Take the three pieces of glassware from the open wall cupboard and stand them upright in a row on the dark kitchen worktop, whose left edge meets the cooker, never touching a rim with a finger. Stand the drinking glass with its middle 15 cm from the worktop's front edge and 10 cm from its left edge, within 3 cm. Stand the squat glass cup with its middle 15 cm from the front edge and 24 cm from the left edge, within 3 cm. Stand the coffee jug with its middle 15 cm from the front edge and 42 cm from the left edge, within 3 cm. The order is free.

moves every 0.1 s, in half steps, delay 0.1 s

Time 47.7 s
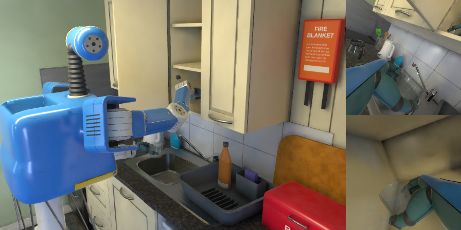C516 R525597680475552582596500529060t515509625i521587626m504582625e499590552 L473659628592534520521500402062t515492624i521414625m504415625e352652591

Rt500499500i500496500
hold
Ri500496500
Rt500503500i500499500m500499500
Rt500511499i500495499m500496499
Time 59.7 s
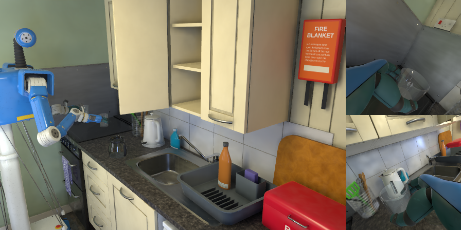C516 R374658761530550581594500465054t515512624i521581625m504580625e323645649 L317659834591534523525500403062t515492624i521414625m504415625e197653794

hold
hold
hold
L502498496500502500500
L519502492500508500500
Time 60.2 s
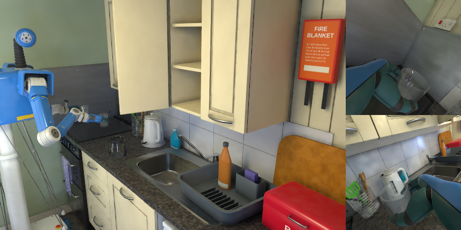C516 R374658761530550581594500465054t515512624i521581625m504580625e323645649 L317659834591534523525500403062t515492624i521414625m504415625e197653794

L543506485500516500500
L562512476500526500500e535502534
L577518468500534500500e540498546
L581522461500536500500e547496546
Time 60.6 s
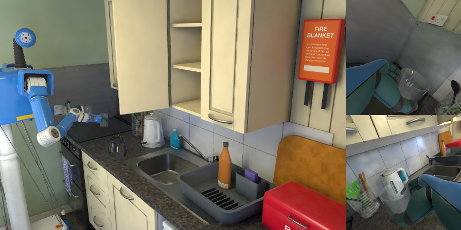C516 R374658761530550581594500465054t515512624i521581625m504580625e323645649 L328662830593535509510500400062t515492624i521414625m504415625e205653801

L580524454500538500500e550496544
L575526449500538500500e551494542
L570526447500538500500e552492540
L567526443500538500500e554492536
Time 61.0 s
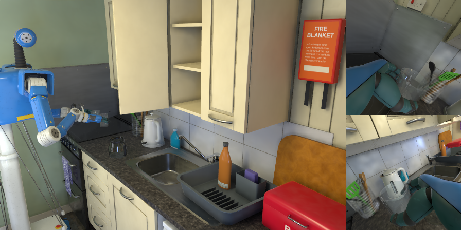C516 R374658761530550581594500465054t515512624i521581625m504580625e322645649 L348669818592535480479500402063t515492624i521414625m504415625e216652809

L562528439498538499500e555490533
L558532434498540499500
L555534431500540500500
L549536428500538500500
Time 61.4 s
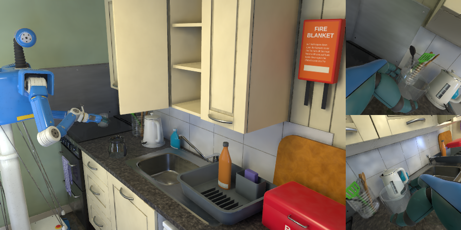C516 R374658761530550581594500465054t515512624i521581625m504580625e322645649 L359675805584534458455500411063t515492624i521414625m504415625e228651814

L545540424500538500500
L541546422500538500500
Rt503520497 L536550420499538502500
L531556422499534502500t503480499i499513500
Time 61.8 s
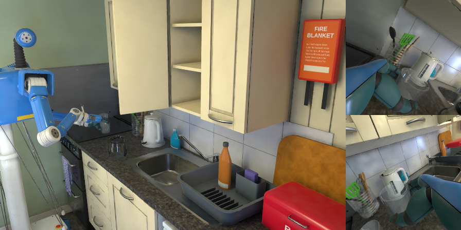C516 R374658761530550581594500465054t515512624i521581625m504580625e322645649 L369685788569534436432500427062t515492624i521414625m504415625e242650813

L523558429502530501500
L515556445502524501500
L507552461500516500500
L502544477500510500500
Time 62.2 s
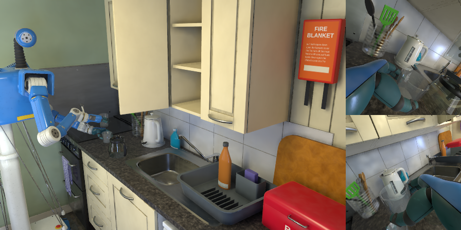C516 R374658761530550581594500465054t516512624i521582626m504580625e322645649 L374698774554534423419500442062t517492625i521414626m504415625e253651803

L497532488
L497516496t501480498i500513499
hold
hold
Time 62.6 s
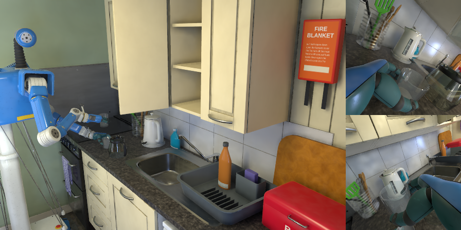C516 R374658761530550581594500465054t516512624i521582626m504580625e322645649 L374705771552534422417500445062t517492625i521414625m504415625e256651799

hold
hold
Lt500480498
L495494502
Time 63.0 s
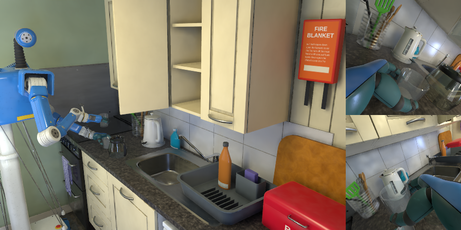C516 R374658761530550581594500465054t516512624i521582626m504580625e322645649 L374705772552535422417500444062t516492625i521414625m504415625e256651799

hold
L495496502
hold
Rt501520497
hold
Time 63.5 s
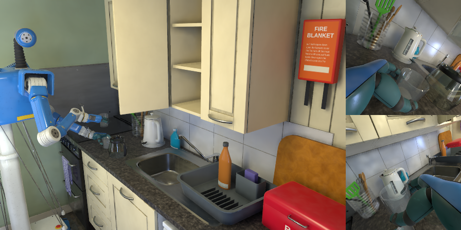C516 R374658761530550581594500465054t516512624i521582626m504580625e322645649 L374704772552535422417500444062t515492625i521415625m504415625e256651800

L496500498e501504489
L496504498
L496506500
L497504501
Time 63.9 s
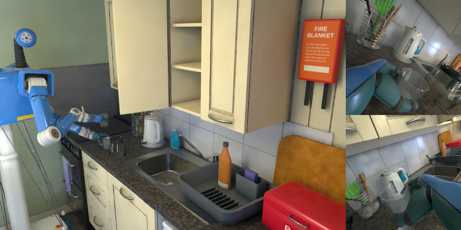C516 R374658761530550581594500465054t515512624i521582626m504580625e322645649 L374706772552535422417500444062t515492625i521415625m504415625e256652798

L497506501
L497504501
L497506501
L497496501
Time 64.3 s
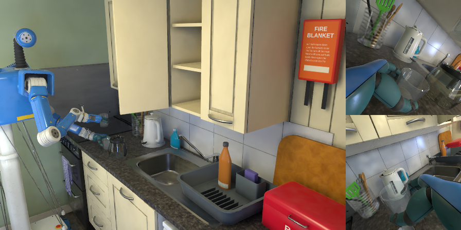C516 R374658761530550581594500465054t515512624i521582626m504580625e322645649 L374707772552534422417500444062t516492625i521415625m504415625e257652796

hold
hold
hold
hold
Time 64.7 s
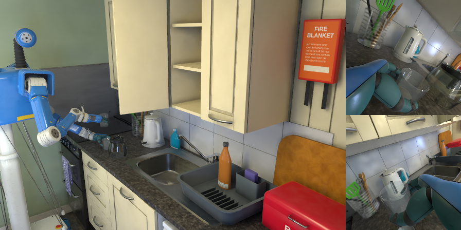C516 R374658761530550581594500465054t515512624i521582626m504580625e322645649 L374707772552534422417500444062t515492625i521415625m504415625e257652797

L496496500
Lt500488500i500507500m500504500
Lt500498500i500501500m500501500
Lt500502500i500498500m500498500
Lt500503500i500496500m500496500
Lt500507500i500492500m500492500
Lt500512500i500489500m500488500
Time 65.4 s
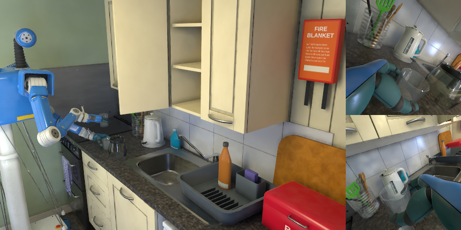C516 R374658761530550581594500465054t515512624i521582626m504580625e322645649 L374707772552535422417500444076t515499625i521408626m504409625e256652797

Rt500519497 Lt500508500i500492500m500491500
hold
L492496507t500507498i500492499m500491500
L482494525
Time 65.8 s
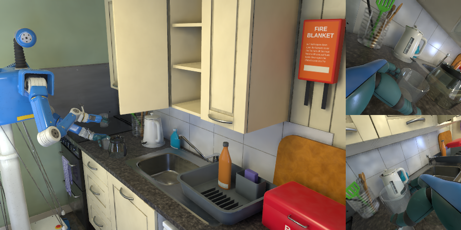C516 R374658761530550581594500465054t514512624i521581626m504580625e322645649 L373707772552535422417500444092t515506624i521399625m504400626e256652797

L470492541
L463488551
L458482555500498500500
L455476558500494500500
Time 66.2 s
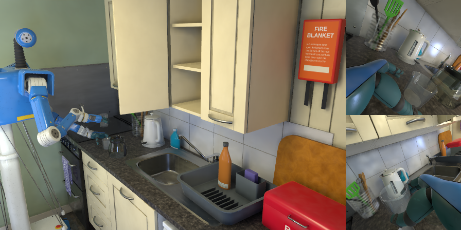C516 R374658761530550581594500466054t514512624i521581626m504580625e322645649 L367705783553535423417500444096t515512623i521395625m504394625e248651806

Rt503520498m500492498 L449470560502486501500
L444462562504476502500
R493500506 L440454562505468504500
R486512520 L437448559505464504500
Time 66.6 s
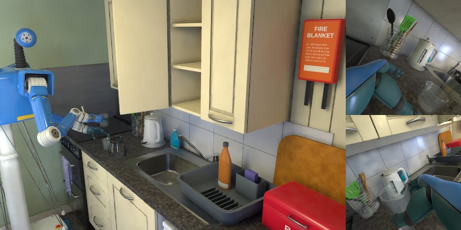C516 R373659762530550581594500465054t515512624i521581626m504580625e322645650 L354696798566539436430499428096t515512623i521395625m504394625e231650815

R479526539 L438448551505464504500e418488519
R473538558 L439448549505464504500
R469546570500502500500e484536567 L438448546504464506500
R466550572e481532573 L437446543504462506500
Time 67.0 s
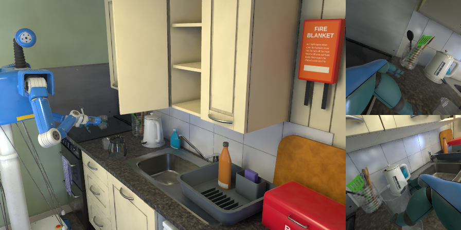C516 R368668775531550581594500465054t515512625i521581626m504580625e319652661 L341685809579545457453499412096t515512623i521395625m504394625e214647819

R463552573500502500500e477530576 L436444543504462506500
R463554573500502500500e477526577 L433444539504464506500
R463554573500504500500e478522578 L432444536504464506500
R463556573500504500500e477516582 L430442536503462508500
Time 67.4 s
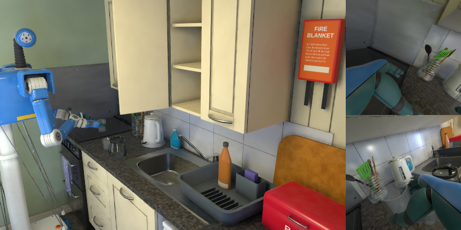C516 R360681791533550580593500462054t515512625i521581626m504580625e314658677 L327674819585550481479499402096t515512623i521395625m504394625e201644817

R465558565500506500500e474512578 L433444535501464507500
R469560547500510500500e473508567 L440450529502470505500
R477562525500512500500e476504551 L448456522502474505500
R488556501500508500500e485500526 L457464515500480504500
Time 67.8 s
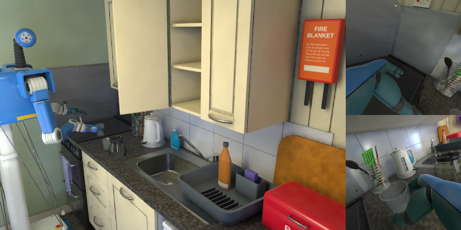C516 R355693800538550578590499457054t515512625i521581626m504580625e308659692 L315665826584554498498499400096t515512623i521395625m504394625e193642814

R499548484501506503500e495500506 L471474510501486503500
R501538483 L488486503
R502526490
hold
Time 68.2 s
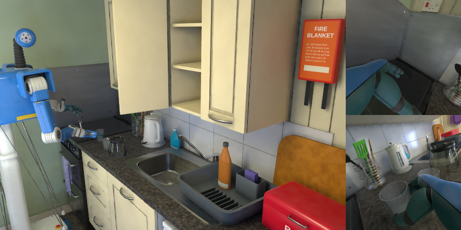C516 R355702798539550577589500454054t515512625i521581626m504580625e307659693 L311662828584555504505500400096t515512623i521395625m504394625e191642813

hold
hold
hold
hold
R500498496
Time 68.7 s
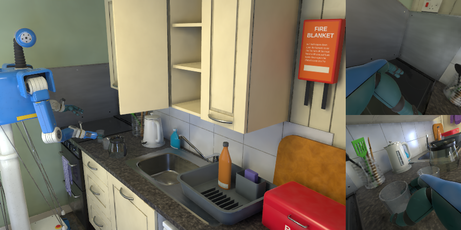C516 R355702798539550577589501454054t515512625i521581626m504580625e307659693 L311662828584555504505500400096t515512623i521395625m504394625e191642813

R503498495 L501498494
L503498493
hold
hold
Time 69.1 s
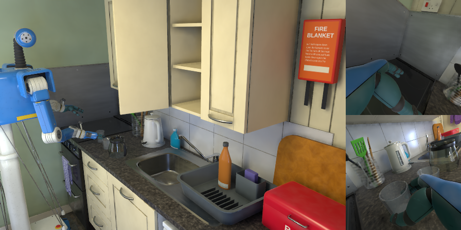C516 R356703798539550577589501454054t515512625i521581626m504580625e308659693 L312662827584555504505500400096t515512623i521395625m504394625e191642813

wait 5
R499500497
R499504497
R499506497
R499506497
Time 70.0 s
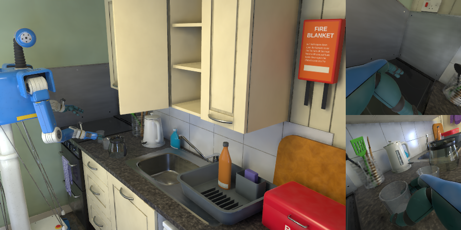C516 R356704798539550577589501454054t515512625i521581626m504580625e308659694 L312662827584555504505500400096t515512623i521395625m504394625e191642813

R499506497
R500506496
R500506496t501520497m501493498
R499496497
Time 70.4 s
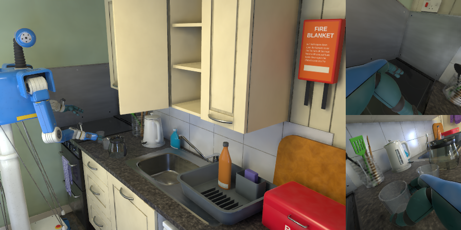C516 R355705798539550577589500454054t516511625i521581626m504580625e308659694 L312662827584554504505500400096t515512623i521395625m504394625e191642813

hold
hold
hold
hold
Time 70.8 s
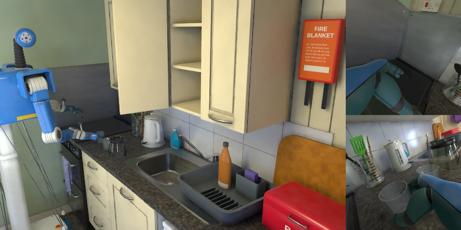C516 R355705798539550577589501454054t515512624i521581626m505580625e307659694 L312662827584555504505500400096t515512623i521395625m504394625e191642813

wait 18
Rt501513498i500492499m500495499
R502496496t500503500i500498500m500499500
Rt500499500i500502500m500502500
Rt500497500i500504500m500504500
R499498497t500494500i500507500m500507500
Rt501488500i500512500m500512500
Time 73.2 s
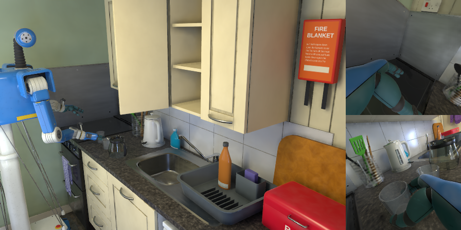C516 R356705798539550577589501454060t514509624i521584626m505583625e308659694 L312662827584555504505500400096t515512623i521395625m504394625e191642813

Rt501491500i500508500m500509500
Rt500496500
hold
hold
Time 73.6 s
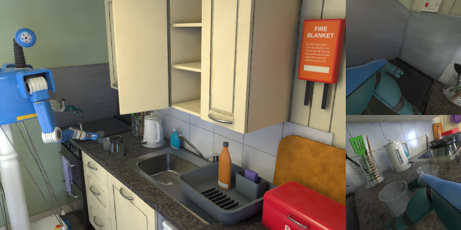C516 R356705798539550577589501454079t515500624i521594626m505593625e308659694 L312662827584555504505500400096t515512623i521395625m504394625e191642813

R497496492t500492500i500508500m499509501
R487494476t500488499i500512499m499513501
R479494461m500511500
R472490451
R468484451501498498500
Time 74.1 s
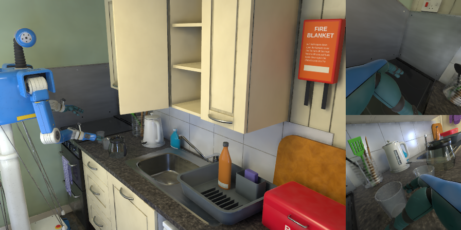C516 R353704793539550577589501454096t515489623i521604625m504606626e305660687 L312662827584555504505500400096t515512623i521395625m504394625e191642813

R461478461501496498500
R462472469500492500500e491496454
R471460462500492500500e500492445
R483450452500492500500
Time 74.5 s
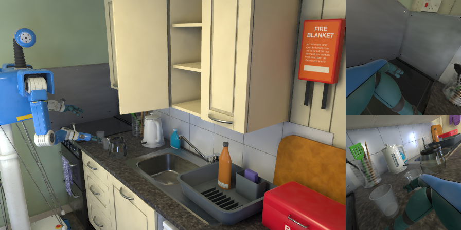C516 R345699785536550578591500458096t515488623i521604625m504607625e302659676 L312662827584554504505500400096t515512623i521395625m504394625e191642813

R490450447501494498500
R494458448503496499500
R496466456502496501500
R498474468
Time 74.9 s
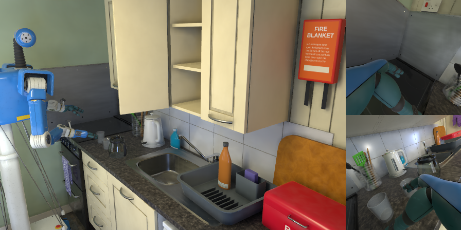C516 R342689773533550580593501462096t515488623i521604625m504607625e302656663 L312662827584554504505500400096t515512623i521395625m504394625e191642813

R499486484
R501494494501500498500
hold
hold
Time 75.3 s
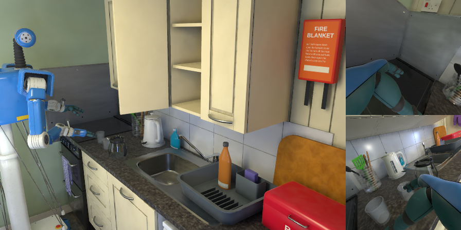C516 R343687771532550580593500463096t515488623i521604625m504607625e302655660 L312662827584555504505500400096t515512623i521395625m504394625e191642813

R498498499
hold
R498498499
hold
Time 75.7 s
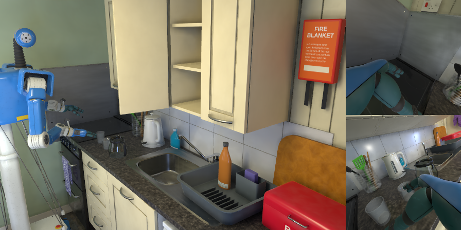C516 R342687771532550581593500463096t515488623i521604625m504607625e302655660 L312662827584555504505500400096t515512623i521395625m504394625e191642813

R498498499
hold
hold
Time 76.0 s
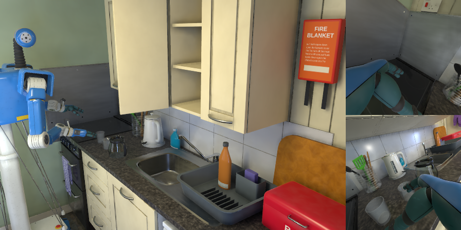C516 R342687772532550581593500463096t515488623i521604625m504607625e302655661 L312662827584555504505500400096t515512623i521395625m504394625e191642813

hold
hold
hold
hold
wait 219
done
